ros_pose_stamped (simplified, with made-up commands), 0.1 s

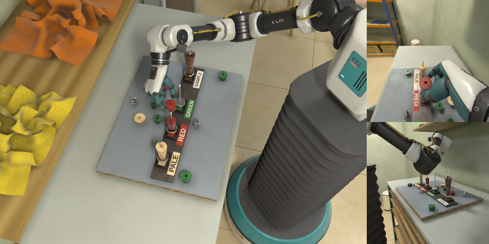R 473 -311 213, -19 49 -85, 93 36 1, 18, tips 15 23 124, 15 66 125, 7 45 62, -10 42 56, -22 41 51. Base. Camera 754 261 1162, -26 -44 -86, -86 50 0
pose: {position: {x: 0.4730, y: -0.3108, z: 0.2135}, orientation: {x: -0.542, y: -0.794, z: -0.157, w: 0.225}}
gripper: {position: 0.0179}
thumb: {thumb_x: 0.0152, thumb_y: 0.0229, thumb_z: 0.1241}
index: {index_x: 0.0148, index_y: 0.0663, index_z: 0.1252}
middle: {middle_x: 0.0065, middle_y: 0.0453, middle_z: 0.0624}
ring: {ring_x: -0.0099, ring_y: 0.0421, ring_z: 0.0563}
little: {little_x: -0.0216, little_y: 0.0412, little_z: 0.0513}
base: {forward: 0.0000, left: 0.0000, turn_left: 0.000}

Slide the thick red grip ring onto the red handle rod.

pose: {position: {x: 0.4737, y: -0.3098, z: 0.2099}, orientation: {x: -0.543, y: -0.794, z: -0.158, w: 0.225}}
gripper: {position: 0.0029}
thumb: {thumb_x: 0.0153, thumb_y: 0.0309, thumb_z: 0.1227}
index: {index_x: 0.0159, index_y: 0.0580, index_z: 0.1231}
middle: {middle_x: 0.0065, middle_y: 0.0445, middle_z: 0.0631}
ring: {ring_x: -0.0102, ring_y: 0.0419, ring_z: 0.0563}
little: {little_x: -0.0212, little_y: 0.0413, little_z: 0.0515}
base: {forward: 0.0000, left: 0.0001, turn_left: 0.000}
